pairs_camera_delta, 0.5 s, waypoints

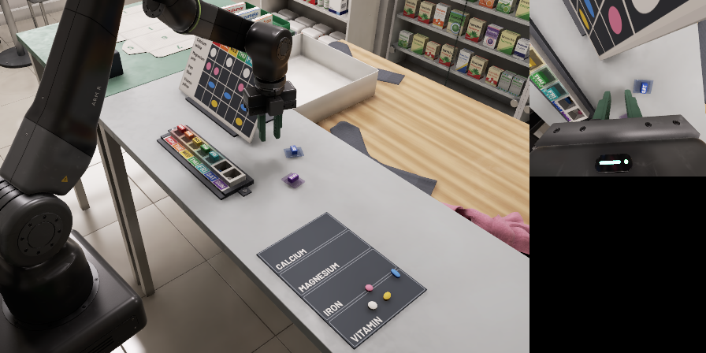R 12 -100 1156, 0 77 64, 95 -20 24, 25. Base. Camera 729, -1 -77 -64

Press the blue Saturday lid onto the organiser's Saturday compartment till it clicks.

position x=+58 y=-4 z=+17 rotation rx=-0.1 ry=+5.8 rz=+4.7 | base forward=+0 left=+0 turn_left=+0.0
